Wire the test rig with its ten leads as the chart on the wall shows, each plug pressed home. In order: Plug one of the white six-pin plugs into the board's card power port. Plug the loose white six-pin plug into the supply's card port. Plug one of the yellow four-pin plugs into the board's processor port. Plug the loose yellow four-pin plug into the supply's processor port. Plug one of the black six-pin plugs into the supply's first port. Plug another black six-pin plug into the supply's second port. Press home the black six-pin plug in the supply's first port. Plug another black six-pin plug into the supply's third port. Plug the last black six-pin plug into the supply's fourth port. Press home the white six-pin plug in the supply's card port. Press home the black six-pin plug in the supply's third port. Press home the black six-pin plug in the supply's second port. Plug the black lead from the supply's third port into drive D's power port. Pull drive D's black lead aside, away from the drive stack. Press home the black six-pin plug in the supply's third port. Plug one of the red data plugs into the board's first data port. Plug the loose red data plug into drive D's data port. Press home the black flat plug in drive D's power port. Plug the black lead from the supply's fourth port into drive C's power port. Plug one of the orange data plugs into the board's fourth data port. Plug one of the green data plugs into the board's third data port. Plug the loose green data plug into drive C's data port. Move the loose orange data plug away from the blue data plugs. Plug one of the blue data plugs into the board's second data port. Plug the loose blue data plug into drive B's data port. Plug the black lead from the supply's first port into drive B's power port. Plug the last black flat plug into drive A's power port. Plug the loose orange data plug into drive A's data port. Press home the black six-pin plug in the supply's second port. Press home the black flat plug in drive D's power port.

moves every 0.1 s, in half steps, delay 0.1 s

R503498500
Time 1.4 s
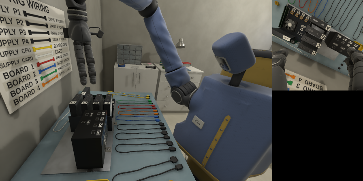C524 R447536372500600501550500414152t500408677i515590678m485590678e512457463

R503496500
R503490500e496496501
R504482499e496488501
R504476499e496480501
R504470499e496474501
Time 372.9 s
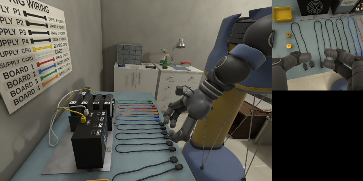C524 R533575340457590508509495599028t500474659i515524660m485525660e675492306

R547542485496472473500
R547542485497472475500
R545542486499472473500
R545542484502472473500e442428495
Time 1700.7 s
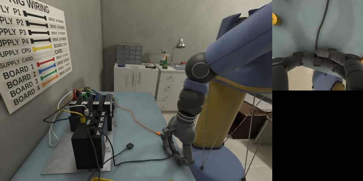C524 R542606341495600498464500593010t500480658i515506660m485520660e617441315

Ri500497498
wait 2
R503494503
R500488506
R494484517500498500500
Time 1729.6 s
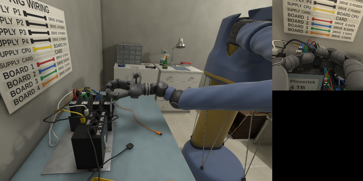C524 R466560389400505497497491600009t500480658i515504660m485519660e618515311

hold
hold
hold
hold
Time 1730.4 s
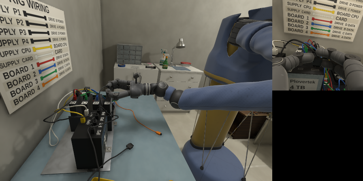C524 R466560389400505497497491600009t500480658i515504660m485519660e618515311

hold
hold
hold
hold
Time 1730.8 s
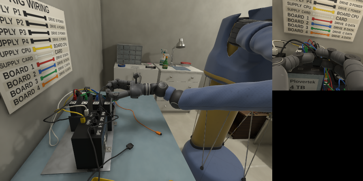C524 R466560389400505497497491600009t500480658i515504659m485519660e618515311

hold
hold
hold
hold
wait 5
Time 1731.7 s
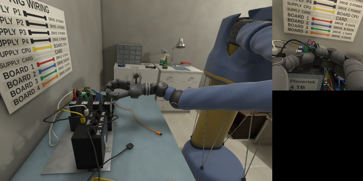C524 R466560389400505497497491600009t500480658i515504659m485519660e618515311

hold
hold
hold
hold
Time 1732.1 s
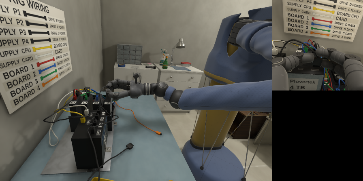C524 R466560389400505497497491600009t500480658i515504659m485519660e618515311

hold
hold
hold
hold
hold
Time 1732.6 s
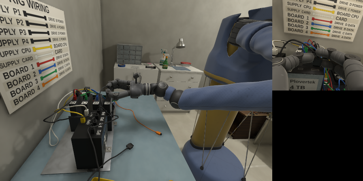C524 R466560389400505497497491600009t500480658i515504659m485519660e618515311

hold
hold
hold
hold
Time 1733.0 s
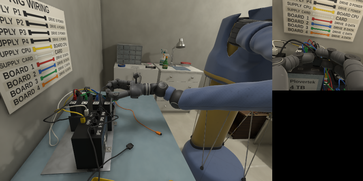C524 R466560389400505497497491600009t500480658i515504659m485519660e618515311

hold
hold
hold
hold
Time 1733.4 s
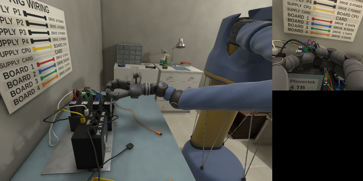C524 R466560389400505497497491600009t500480658i515504659m485519660e618515311

hold
hold
hold
hold
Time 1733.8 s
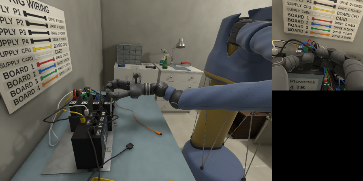C524 R466560389400505497497491600009t500480658i515504659m485519660e618515311

hold
R503502500500498497500e493496501
R504508499501496496500e489498503
R504506501501496496500e491502503
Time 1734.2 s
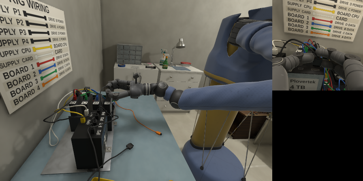C524 R466560389400506497496491599009t500480658i515504659m485519660e618515311

hold
hold
hold
hold
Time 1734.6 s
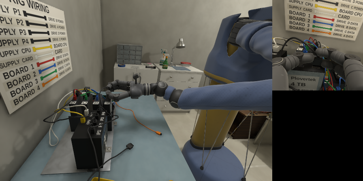C524 R466562389400508495494490599009t500480658i515504660m485519660e617515311

hold
hold
hold
hold
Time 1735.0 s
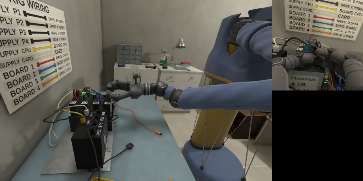C524 R466562389400508495494490599009t500480658i515504660m485519660e617515311

hold
hold
hold
hold
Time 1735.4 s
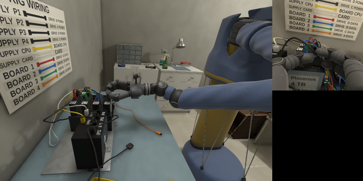C524 R466562389400508495494490599009t500480658i515504660m485519660e617515311

hold
hold
hold
hold
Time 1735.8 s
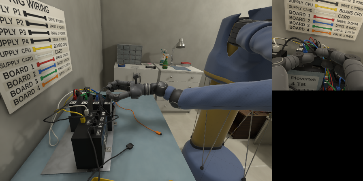C524 R466562389400508495494490599009t500480658i515504660m485519660e617515311

hold
hold
hold
hold
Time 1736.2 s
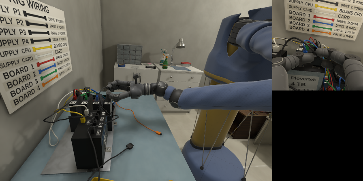C524 R466562389400508495494490599009t500480658i515504660m485519660e617515311

hold
hold
hold
hold
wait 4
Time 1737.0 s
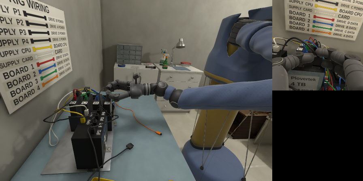C524 R466562389400508495494490599009t500480658i515504660m485519660e617515311

hold
hold
hold
hold
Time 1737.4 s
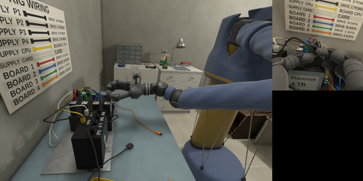C524 R466562389400508495494490599009t500480658i515504660m485519660e617515311

hold
hold
hold
R500498503501498496500t500511495i500493496m500489496
R499502501502498490500
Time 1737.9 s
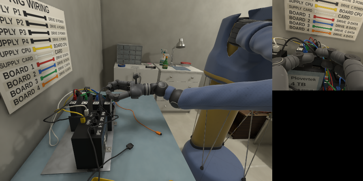C524 R466562389400508495494490599009t500480658i515504660m485519660e617515311

hold
R501500501i500492496
R503502503
R501504504
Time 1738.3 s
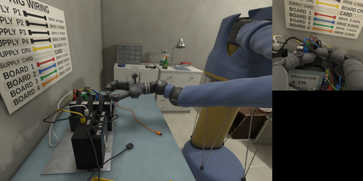C524 R466563388401513494493489599008t500481658i515504660m485519661e617512311

R500504503
R501504501
hold
hold
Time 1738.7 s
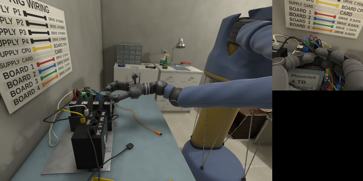C524 R466563388401513494493489599008t500481658i515504660m485519661e617513311

hold
hold
R501504501
hold
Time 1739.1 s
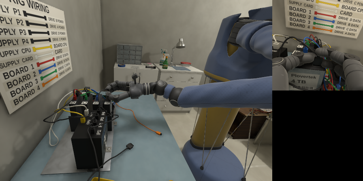C524 R466563388401513494493489599008t500481658i515504660m485519661e616512311

R501504504
R500504503
R501506501
hold
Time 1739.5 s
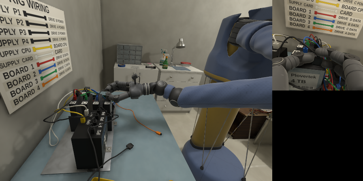C524 R466564388401513494493489599008t500481658i515504660m485519661e616513311

hold
hold
R501502501t500510495i500494495m500489495
R501500501t500504498i500504498m500495497
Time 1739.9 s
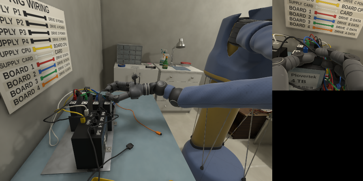C524 R466564388401513494493489599008t500481658i515504660m485519661e616513311

Rt500498500i500514500m500501499
Rt500495500i500516499m500503499
R503498503t500495501i500514500
R503494503m500502500e493498501
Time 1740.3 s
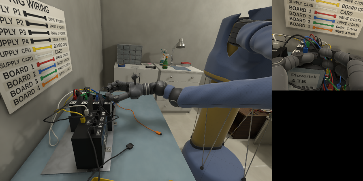C524 R465564388401513494493489599017t500479658i515516660m485521660e617513311

R503492503t500499500i500503500m500502500
R503492503
R503492503500498500500i500499500
Rm500499500
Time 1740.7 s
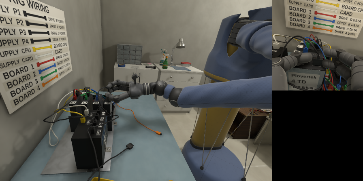C524 R466563388401513494493489599025t500476659i515523660m485523660e616512311

Rm500499500
hold
Rt500504500i500496500m500496500
Rt500505500i500495500m500495500
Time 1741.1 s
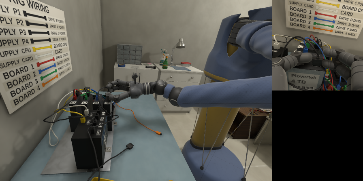C524 R466563388401513494492489599024t500476658i515522660m485522660e616512311

Ri500495500m500495500
Rt500499500i500495500m500500499
Rt500498500i500495500m500501499
Ri500495500
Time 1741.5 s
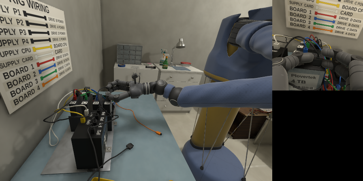C524 R466563388401513493492489599018t500478659i515516660m485521660e616512311

Ri500495500
Ri500495500
Ri500495500
Rt500503499i500499499m500499500
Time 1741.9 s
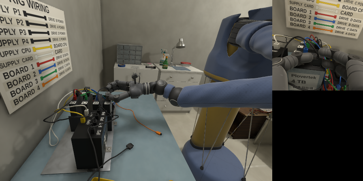C524 R466563388401513493492489599016t500477659i515510660m485521660e616512311

Rt500508497i500497497m500495498
Rt500511495i500494496m500492497
Rt500511495i500493496m500491497
Ri500493497
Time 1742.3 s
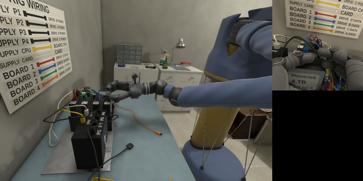C524 R466563388401513493492489599011t500481658i515508659m485520660e616512311

hold
Rt500510495i500493497m500491496
hold
Rm500490496
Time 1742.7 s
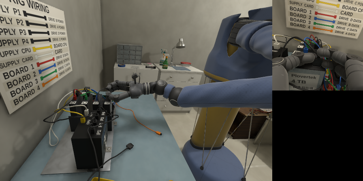C524 R466563388401513493492489599009t500482658i515507658m485520660e616512311

hold
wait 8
R501498501
R500500500
R500502503
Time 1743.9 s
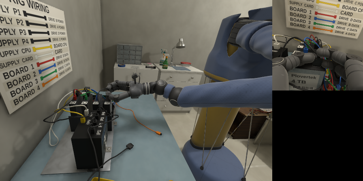C524 R466563388401513494492489599009t500482658i515506658m485520660e616512311

hold
hold
R501504501
hold
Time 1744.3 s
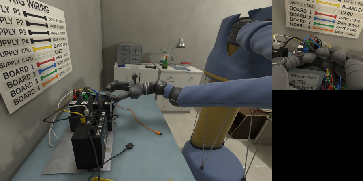C524 R465563388401513493492489599009t500482658i515506658m485520660e616513311

hold
hold
R501504501
hold
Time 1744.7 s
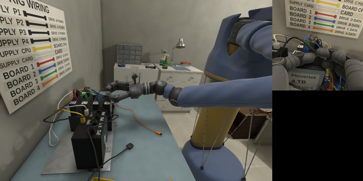C524 R466563388401513494492489599009t500482658i515506658m485520660e616513311

R500506503
hold
hold
hold
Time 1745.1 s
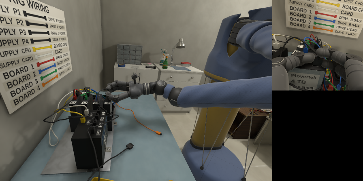C524 R465564388401513493492489599009t500482658i515506658m485520660e616513311

R501506501500504500500t500513493i500492496m500487495
R500506500501506499500t500514493
R501504499501508499500i500491495
R503504500501508499500m500486494
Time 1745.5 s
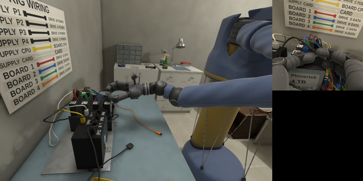C524 R465564388401514496494489599008t500483657i515506658m485520660e616510310

R503504503500508500500
Rt500513493
R501504501499500501500
R501504501500492500500e491520506
